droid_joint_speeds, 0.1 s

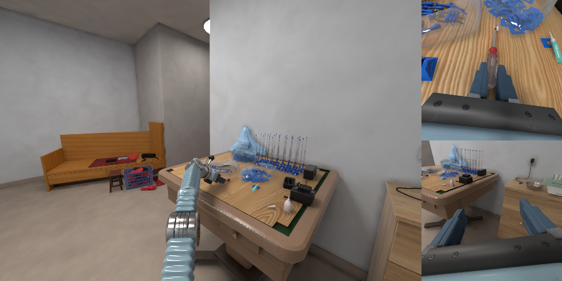R joints -18 -55 -11 133 20 27 116, 316 -255 170, 90 44 -7, 44 -86 27, 94. L joints 33 43 -17 25 43 64 122, 673 620 28, 83 -9 -55, -10 -99 0, 18. Torso joints 240. Camera 37 67 420, 69 70 -18, 71 -70 0

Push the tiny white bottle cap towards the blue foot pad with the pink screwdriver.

[0.00, 0.00, 0.00, 0.00, 0.00, 0.00, 0.00, 0.00, -0.10, -0.15, -0.04, 0.32, -0.03, -0.20, -0.02, 1.00, 0.000]
